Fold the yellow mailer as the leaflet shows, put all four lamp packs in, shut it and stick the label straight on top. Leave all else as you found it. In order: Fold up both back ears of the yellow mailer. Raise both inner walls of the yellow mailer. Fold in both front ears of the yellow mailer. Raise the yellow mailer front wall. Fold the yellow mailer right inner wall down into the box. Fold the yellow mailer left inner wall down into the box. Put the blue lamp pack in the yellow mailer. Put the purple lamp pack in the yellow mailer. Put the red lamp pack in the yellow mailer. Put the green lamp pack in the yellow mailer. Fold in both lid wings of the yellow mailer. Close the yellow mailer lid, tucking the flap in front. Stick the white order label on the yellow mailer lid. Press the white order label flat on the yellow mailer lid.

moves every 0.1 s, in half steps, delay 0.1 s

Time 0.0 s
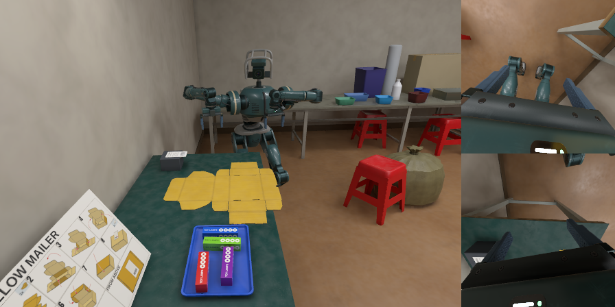C523 R466632655499600500597500526110e427586719 L569643684500600500404500473110e640597705

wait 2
B501502498
B502505496
B503507495
B504509494
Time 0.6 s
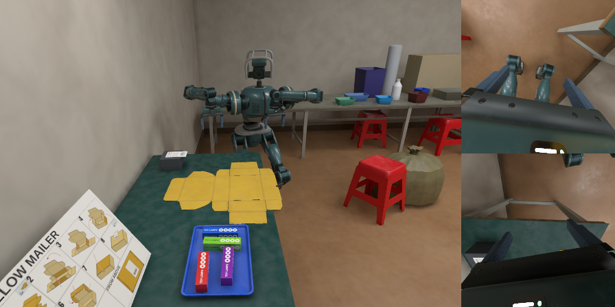C523 R467632656499600500597500525110e428586719 L570643684500600500403500474110e641597704

B505512492
B506514490
B507516488
B508517487
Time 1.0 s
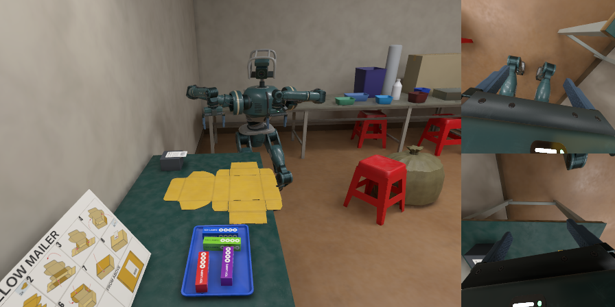C523 R470632657499600500597500522110e432586721 L573642682500600500403500477110e644597701

B509519486
B509521484
B510524483
B511525482
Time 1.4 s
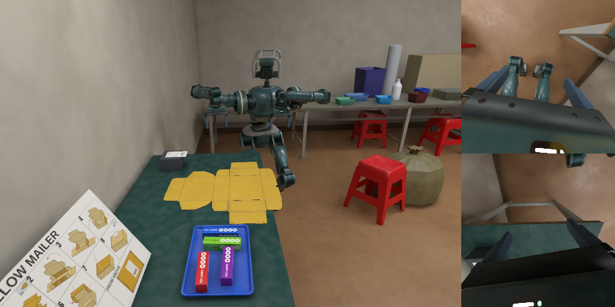C523 R475632660500600500598500517110e441586726 L580642679500600500402500482110e652597694

B513527480
B513529478
B513530478
B514531477
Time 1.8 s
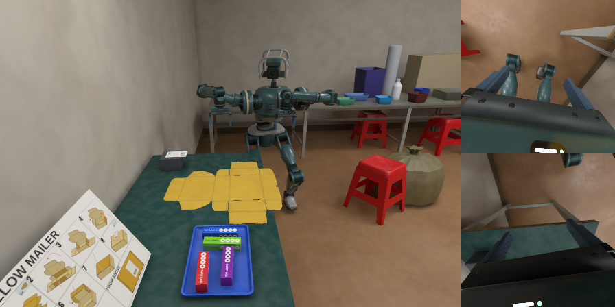C523 R481632662500600500599500511110e452586731 L587642675500600500401500488110e660597685

B515533476
B516534475
B516535475
B516536474
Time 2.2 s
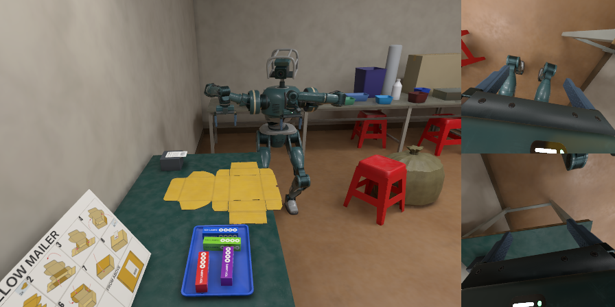C523 R489632665500600500600500504110e462587734 L595642670500600500400500495110e667597677

B516537473
B517537472
B518538472
B518538472
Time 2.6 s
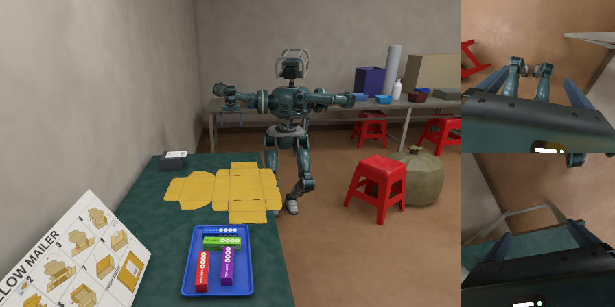C523 R499632667500600500600500495110e481587739 L605642663500600500400500504110e679597661

B518539471
B518539471
B518540470
B518540471
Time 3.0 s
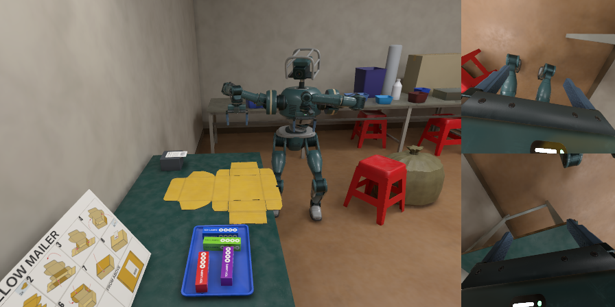C523 R509632668500600500599500486110e497587742 L614643655500600500401500513110e687597646

B518540471
B518539471
B518538471
B518538472
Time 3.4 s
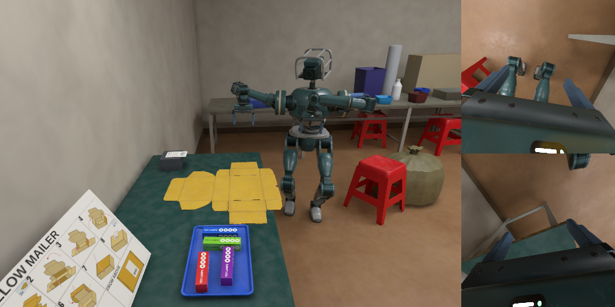C523 R517632669500600500598500478110e510587743 L621643647500600500402500521110e693597634

B517537473
B517537473
B516536473
B516535474
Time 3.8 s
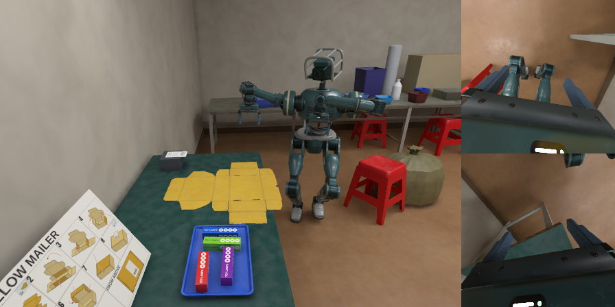C523 R527632669500600500595500470110e525587743 L628642638500600500404500529110e699597619

B515534475
B515532476
B514531477
B513530478
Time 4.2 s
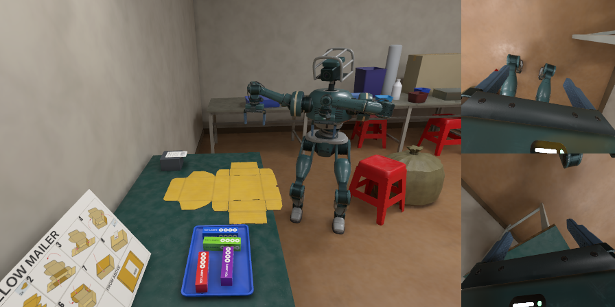C523 R536632668500600501593500462110e543586742 L635643628500600500407500537110e704597602

B513529479
B512527481
B511525482
B510522483
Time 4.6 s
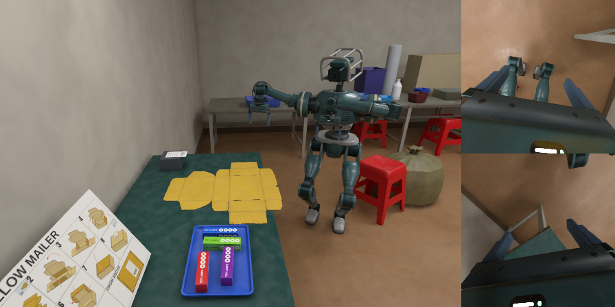C523 R543632666500600501590500457110e554586740 L639643621500600500409500542110e706597591

B510521484
B509520486
B507518488
B506515489
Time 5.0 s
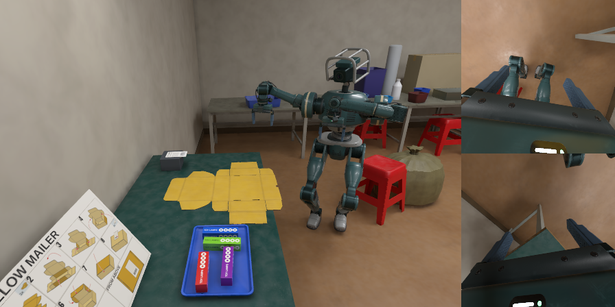C523 R547632665500600501588500453110e560586738 L641643616500600500411500546110e707597584

B506513490
B505510492
B504509494
B503507495
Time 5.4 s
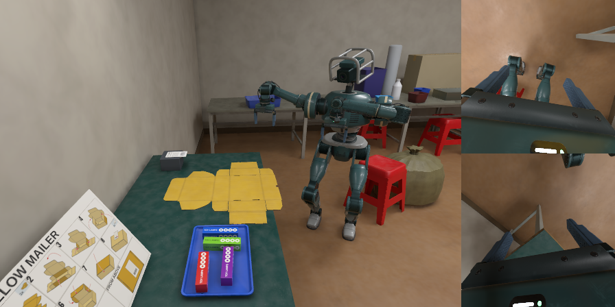C523 R550632665500600501587500451110e566586737 L643643613500600500413500549110e708597578

B502504496
hold
B502501498
B508503493
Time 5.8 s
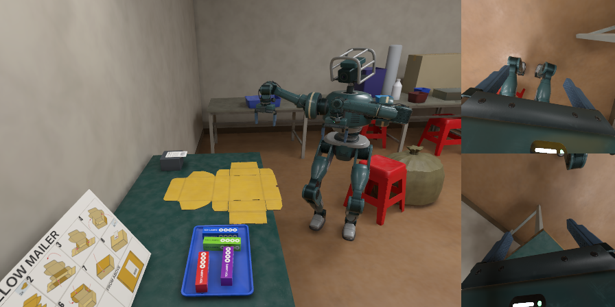C523 R550632665500600501586500450110e568586737 L643642612500600500413500549110e708597576

B516505487
B524507480
B531509473
B538510467
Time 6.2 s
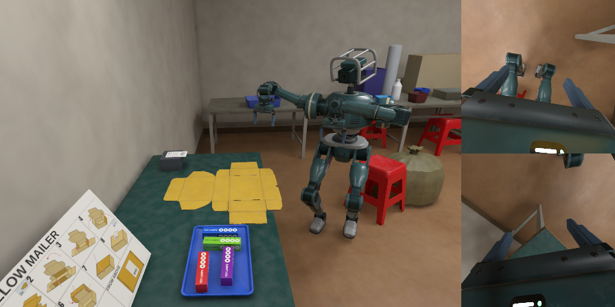C523 R547632663500600500583500445110e568586734 L636642605500600500416500555110e699597565

B543511463
B549513459
B555514454
B558515450
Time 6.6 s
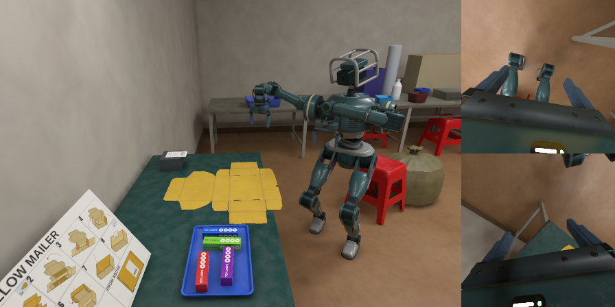C523 R540632660500600500577500436110e569587730 L623642593500600500422500563110e683597550

B561515447
B565516445
B567516443
B568516442
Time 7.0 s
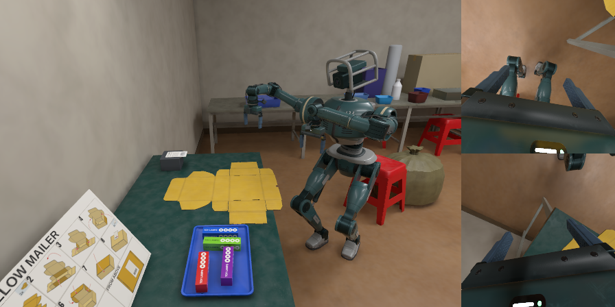C523 R529632658500600501565500424110e569587722 L599642578500600500434500575110e653597526

B569517441
B567517443
B566516443
B564515445
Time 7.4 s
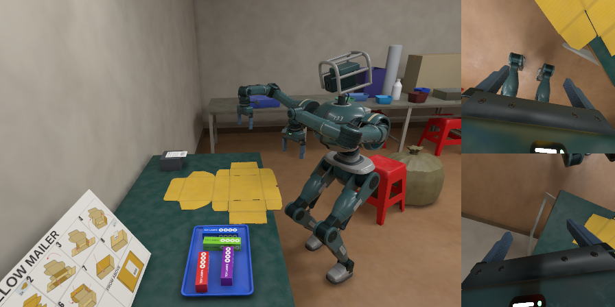C523 R517631658500600501551500414110e567587713 L572642566500600500448500586110e615597506

B560515448
B556515452
B551513456
B546512460
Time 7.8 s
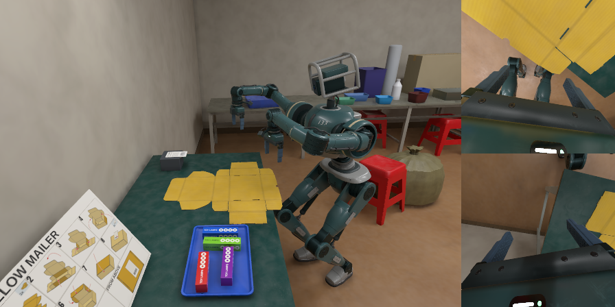C523 R506632659500600501537500407110e565587706 L546643560500600500462500593110e579597494

B540510466
B534509471
B527508477
B519506483
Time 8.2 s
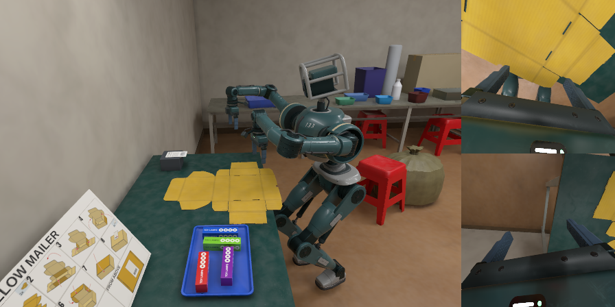C523 R499632661500600500527500404110e562586702 L529643559500600500472500596110e553597489

B511503490
hold
hold
hold
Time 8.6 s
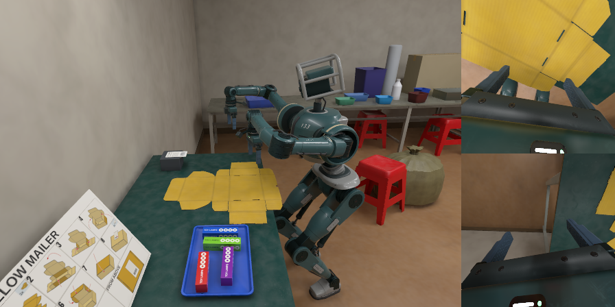C523 R498632662500600500525500403110e561586700 L525643559500600500474500597110e545598488

hold
hold
hold
R497502499498500501500
R493504497498498504500
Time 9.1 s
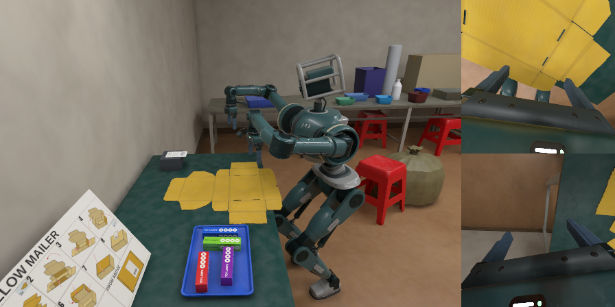C523 R498632662500600500525500403110e561586700 L525643559500600500474500597110e545597488

R488506493497498507500
R486508490497498509500e504502502
R481510489495496513500e504504502
R476510485494494516500e502508503
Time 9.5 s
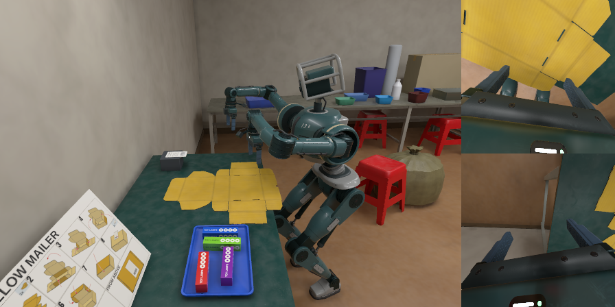C523 R495633660494600498526500404110e561587701 L525643559500600500474500597110e545598488

R470510481493494519500e503510505
R468510478490494521500e503512505
R466510475490492524500e504514507
R463508470489490527500e504514507
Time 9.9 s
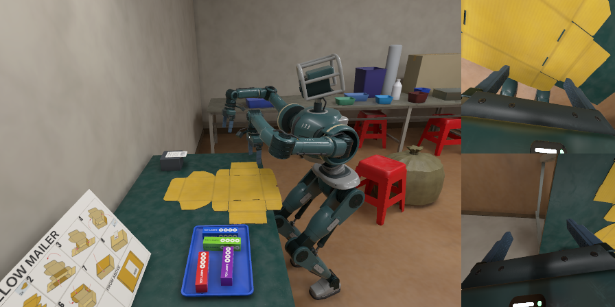C523 R488636656480598491531498405110e562589701 L525642559500600500474500597110e545598488

R459504465487488531500e502520506
R459502458486486533500e503522508
R460496452485484534500e502520506
R461490446483482536500e502522506
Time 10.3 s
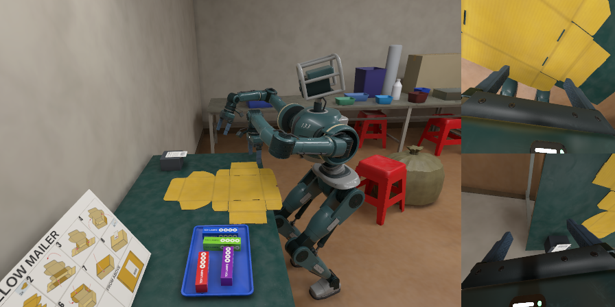C523 R480636648459589480541498409110e563593703 L525642559500600500474500597110e545597488

R464484440481480539500e502526506
R471476435480478542500e502526506
R476466429480476545500e503528508
R483458425478476546500e499530506
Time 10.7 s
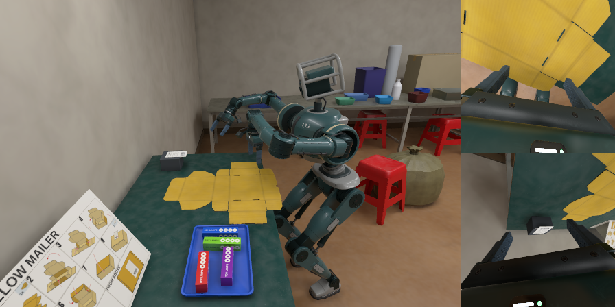C523 R472632634440569460556500417110e563597704 L525642559500600500474500597110e545597488

R489448423476474550500e498530504
R496434423476472554500e495534503
R506422426475470560500
R513412433477470569500
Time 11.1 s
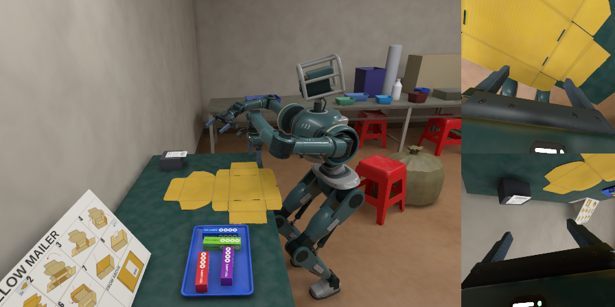C523 R471618615430529435571515431110e562607705 L525643559500600500474500597110e545598488

R515402444480472578500
R517408457487476581500
R514422471493484579500
R513436477501490577500e469554482
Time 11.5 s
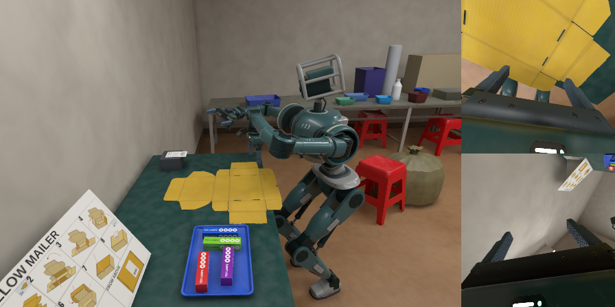C523 R474598605441482422563550441110e557619703 L525642559500600500474500597110e545598488

R510452476506492573500e463552477
R511466471509494571500e460552474
R514478467513498569500e459548468
R518488459515498569500e457542464
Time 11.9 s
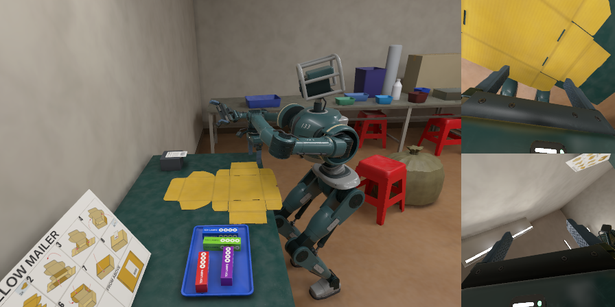C523 R477590600458462418534577447110e551628699 L525643559500600500474500597110e545598488

R521500449518496570500e454536461
R526510439522496572500e452530458
R533518432524494575500e453526455
R539530425528492580500
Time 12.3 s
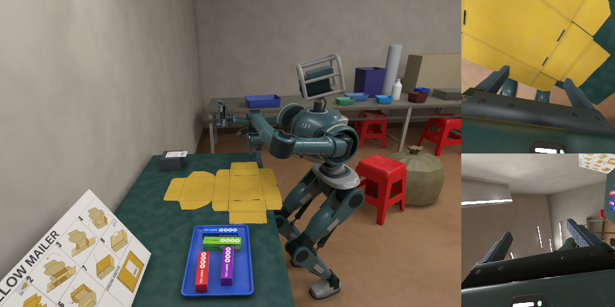C523 R483591586487460409483591462110e538637688 L525643559500600500474500597110e545598488

R542542419530490588500
R548552417532488594500
R552564419533482603500
R550576428533474610500e449476445
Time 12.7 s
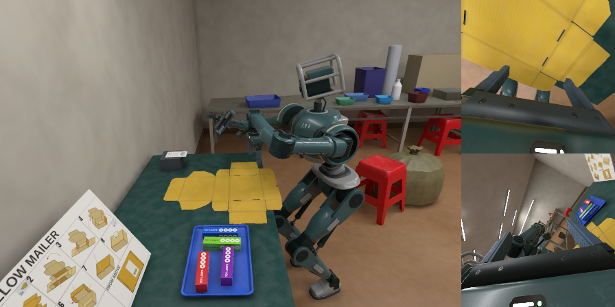C523 R494603567519486403427564477110e526637676 L525642559500600500474500597110e545597488

R543584442532468609500e453468448
R532586459530464605500e459460453
R520582477529462596500e465456459
R508576490529460589500e470454462
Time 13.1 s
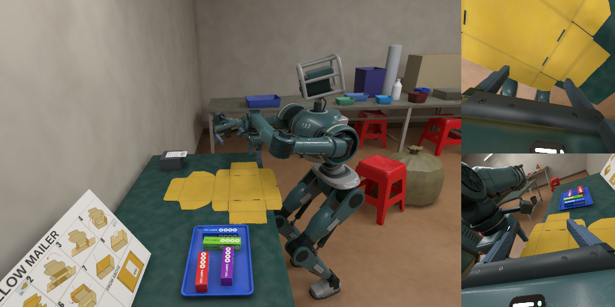C523 R501621558538532413408501460110e517629666 L525643559500600500474500597110e545597488

R497570499530458581500e473456460
R490564509532456575500e477456462
R481554518532456565500e481456465
R474546522532458558500e484458465
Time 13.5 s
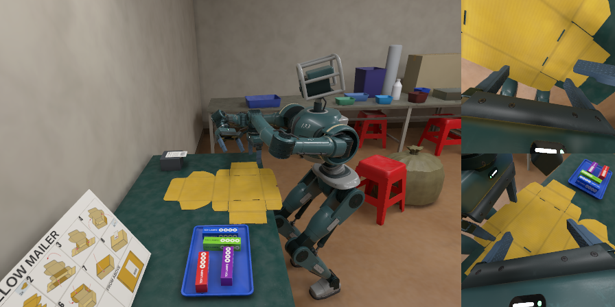C523 R500634559535567434432470433110e513622659 L525643559500600500474500597110e545597488

R470538527533460553500e488458472
R468528531533464545500e491458472
R468518531533466538500e493464476
R467512530530470533500e494464473
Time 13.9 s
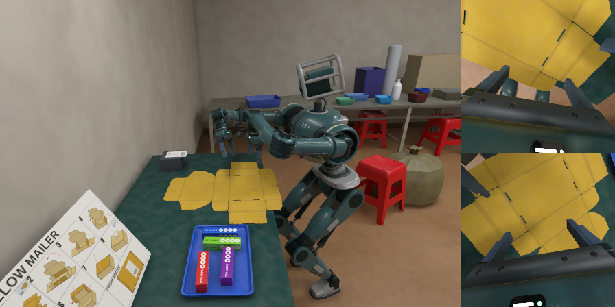C523 R492642566518592467472472408110e510611651 L525642559500600500474500597110e545597488

R470508527529474529500
R475502527526478524500
R477496523522482519500
R481498518516488513500
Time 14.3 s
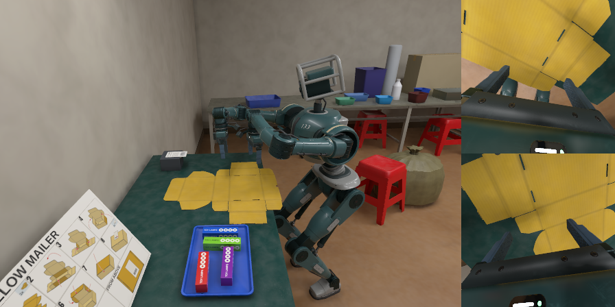C523 R486642572505599488493488401110e509605647 L525642559500600500474500597110e545598488

R487498513512492511500
R492496510509494506500
R496498505
hold
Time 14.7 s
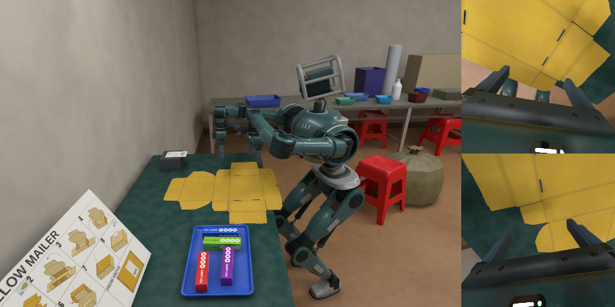C523 R484642574500600495498495400110e509603646 L525642559500600500474500597110e545598488

R500502500500500500500
hold
hold
R500532500500500500480 L471500457500506500480
R500562500 L442500414503510501500
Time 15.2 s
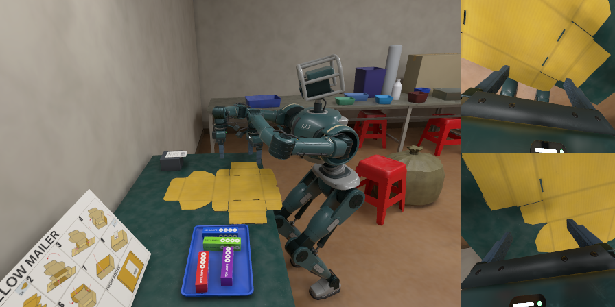C523 R484644574500600495498495400110e509605646 L523642556500600500476500597106e546598486

R499562498 L431502397504512499500
R499544498 L433502401503512501500
R500530500 L433506401501512502500
R500520500 L433512401501512502500
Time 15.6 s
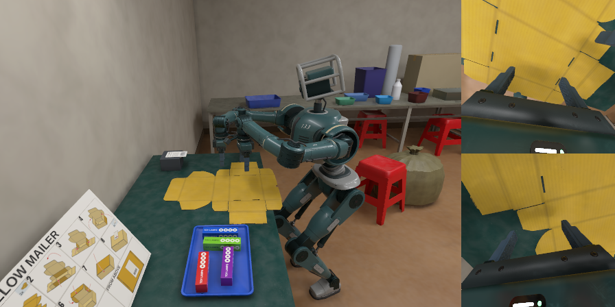C523 R484655574500600495498495400090e509610647 L508643533500600503485497599090e553603474

R500512500 L433522401500514500500e518508476
L435530404500514500500
L436536406501512502500
R500500500 L438540412503510501500
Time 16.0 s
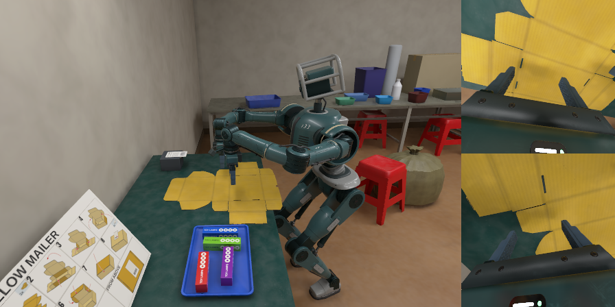C523 R484657574500600495498495400090e509610647 L494649512500600504494496600090e556606470

L446536420501510502500
L454530432501510502500
L466522453
L479514473
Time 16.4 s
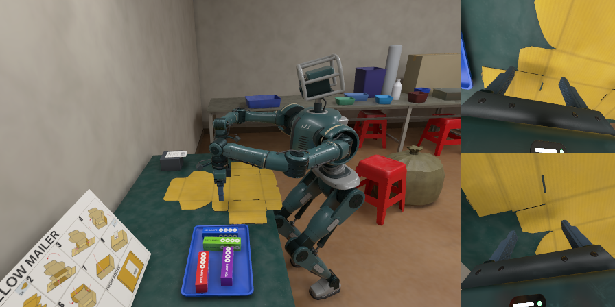C523 R484657574500600495498495400090e509610647 L485656498501600506500494600090e555609470

L489506488499502503500
L495502496
hold
hold
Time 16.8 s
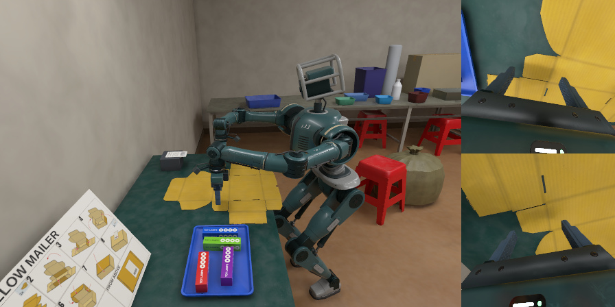C523 R484657574500600495498495400090e509610647 L483657495500600506501494600090e554610471

L500500500
hold
R501504502 L500502500
R506518508 L507514503
R510532515 L514528503
R509528513 L513524501
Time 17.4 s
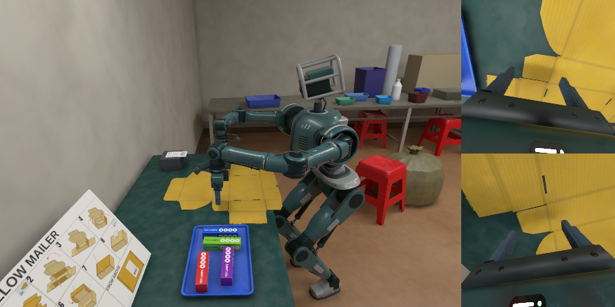C523 R485659575500600495498495400090e509612649 L484659495500600505501495600090e555611470

R506518508 L507516500
R501522504 L503520501
R499530503 L500532500
R500530500 L500530500
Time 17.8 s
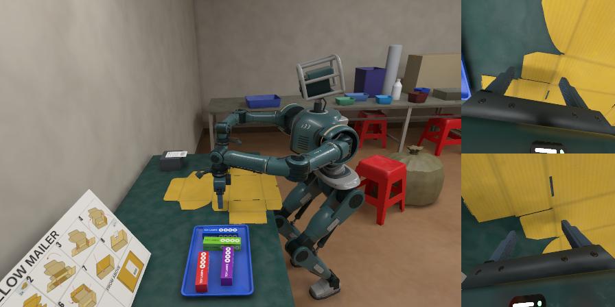C523 R486664577500600495498495400090e510614651 L485663495500600505501495600090e556613469

R500524500 L500522500
R500518500 L500518500
R500514500 L500516500
R500510500 L500510500
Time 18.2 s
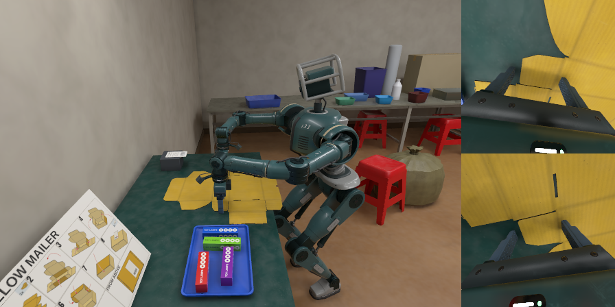C523 R486669577500600495498495400090e510617651 L485669495500600505501495600090e556615469

hold
R500506500500500500500
hold
R501506497 L499506503
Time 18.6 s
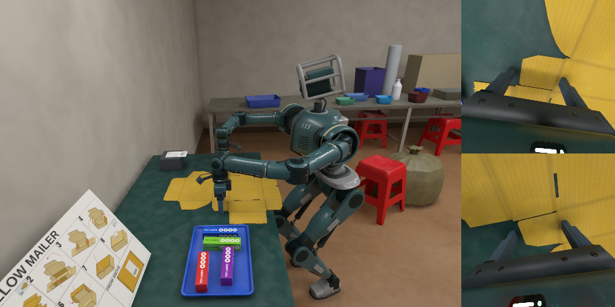C523 R486670577500600495498495400090e510617651 L485669495499600504501496600090e556615469

R499506491 L498506508
R499504484 L498504516
R498504479 L500504522
R498504482 L499504520
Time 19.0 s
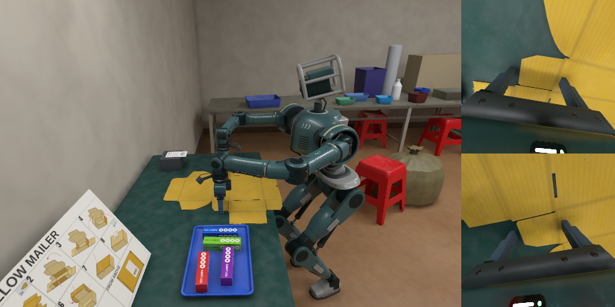C523 R486670575500600496499496400091e509617648 L485669497500600504501496600090e555615470

R488504489496498501500 L494504516504498499500
R474504498496494501500 L489504512504494499500
R455504504497490499500 L481504515503492501500
R441504506498486501500 L476504518503490501500
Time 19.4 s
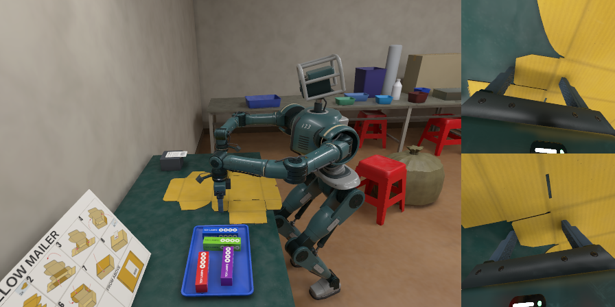C523 R483670574500600496500496400090e509617647 L484669498500600504498496600091e554615471

R438504505497484502500 L476504521504488499500
R438502505497484502500 L474504522506488501500
R438502505498484501500 L474504522504488502500
R438502505497484499500 L475504524504488502500
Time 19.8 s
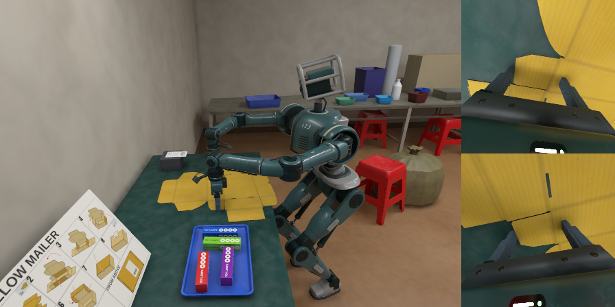C523 R470670576501600496511496401090e508616642 L479669501500600504487496599091e550615477

R440502504497484499500 L475504524503488501500
R442502503497486502500 L475504524506490501500
R452502501497488502500 L478504522506492501500
R466502499498490501500 L485504520504494502500
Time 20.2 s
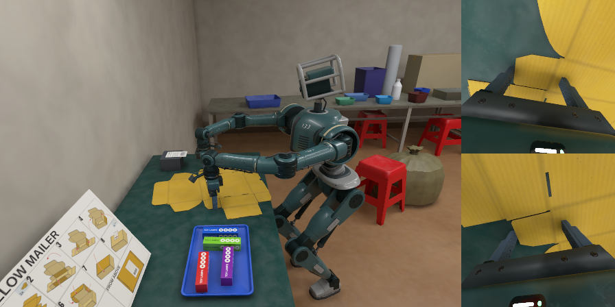C523 R459670578501600496520496402090e507616637 L475669503500600503479497598091e547615481

R480502499
hold
R498502497 L495504511
hold
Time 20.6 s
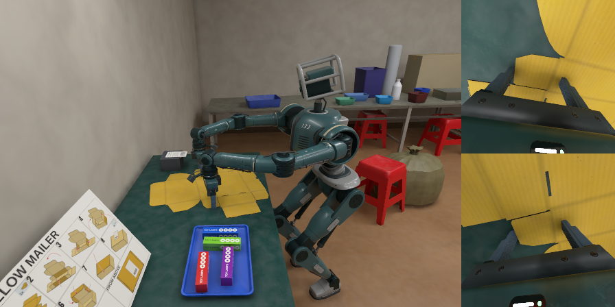C523 R455670579501600496524496403090e507616634 L474669505499600503475497597091e546615483

hold
R503502501 L499504506
R507502503 L501504502
R508502497 L499504506
